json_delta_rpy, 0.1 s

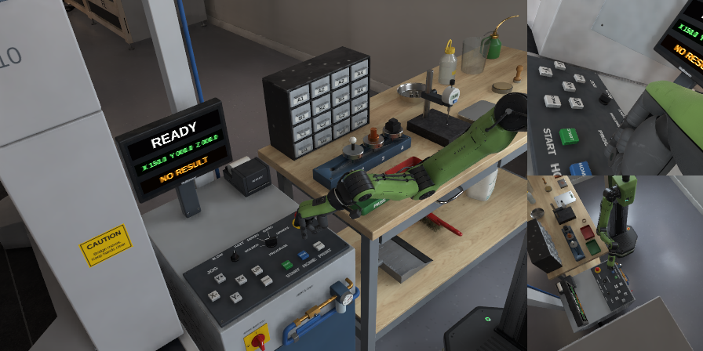R 604 -425 974, 24 -13 -96, 71 -65 26, 0, tips 21 45 80, 18 48 125, 6 44 74, -10 40 66. Camera 1161 380 1904, -40 -71 -58, -82 56 -12

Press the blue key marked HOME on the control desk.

{"arm": {"position": {"x": 6.1, "y": -0.3, "z": -15.8}, "rotation": {"roll": 0.0, "pitch": 0.0, "yaw": 1.2}}}
